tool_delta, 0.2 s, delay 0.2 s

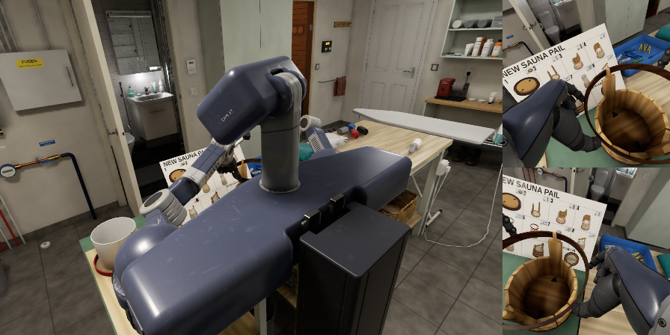R 77 526 1091, -34 92 -20, -51 0 86, 48, tips 12 5 125, 13 91 125, 6 44 72, -10 40 65, -21 39 59. L -87 526 996, 33 93 20, 51 0 -86, 49, tips 13 -3 124, 14 -90 125, 7 -44 73, -10 -40 65, -22 -39 59. Base. Camera 1645, -2 45 89, 100 4 0

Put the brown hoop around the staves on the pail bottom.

R487500538500500499498t503501500i501499500m500500500r500500500l500500500 L488501538500501500498t503499500i502501501m500500501r500500501l500500500 B500500500
